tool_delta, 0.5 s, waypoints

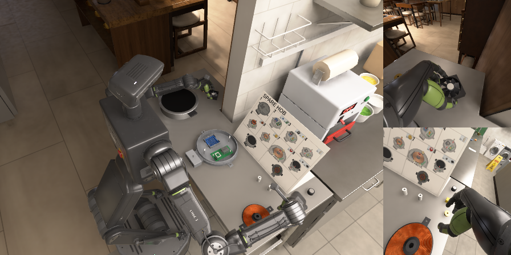R 412 1087 510, -15 97 21, 80 -1 60, 29, tips 15 16 124, 15 77 125, 6 44 74, -10 40 66, -21 39 59. L 152 1160 1258, 56 82 -14, -25 0 -97, 37, tips 15 -10 124, 15 -79 125, 6 -44 64, -10 -40 57, -21 -40 52. Base. Camera 1205, 2 76 65, 100 -2 0

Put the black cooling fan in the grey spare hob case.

R501499500500500500500t500500500i500500500m500500500r500500500l500500500 L513573417488500517485t501486499i501513499m500499499r499498498l500500499 B500500500
